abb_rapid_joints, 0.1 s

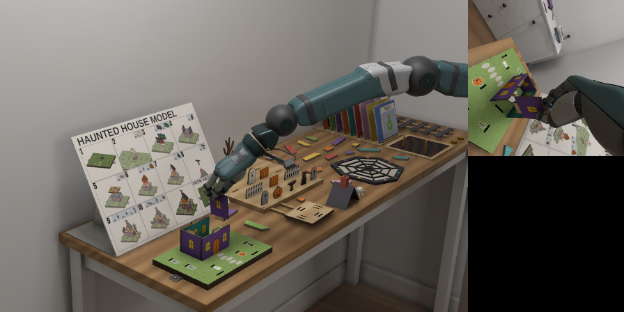R joints 35 74 38 20 -40, 732 -488 937, 1 -48 -88, 100 -8 6, 0, tips 16 39 124, 21 53 125, 5 54 125. Torso joints 674. Base. Camera 1927 516 1620, -73 -58 -35, -63 77 3
MoveAbsJ [35.3,73.8,37.7,20.3,-40.0], vmax, fine, tool0;
g_MoveTo 0.0;
Set_thumb [15.7,39.2,124.3];
Set_index [21.3,53.5,125.3];
Set_middle [4.6,54.2,125.2];
Set_torso [673.8];
Set_base [0.0,0.0,0.0];

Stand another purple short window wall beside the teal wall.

MoveAbsJ [35.2,73.7,39.5,17.7,-40.5], vmax, fine, tool0;
Set_thumb [17.4,48.9,121.3];
Set_index [20.5,46.2,122.6];
Set_middle [4.7,51.6,124.1];
